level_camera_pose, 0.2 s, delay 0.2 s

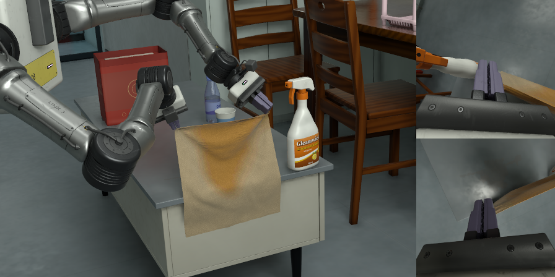R -126 504 1611, 16 79 59, 94 -30 15, 2. L 128 506 1693, 69 62 -37, -71 48 -51, 2. Base. Camera 714, -2 33 94, 100 7 0
R468626653516579559594470515002 L532626673569562463429548449002 B500500500

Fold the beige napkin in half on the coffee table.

R461628672516579559594470515004 L524628692569562463429549449004
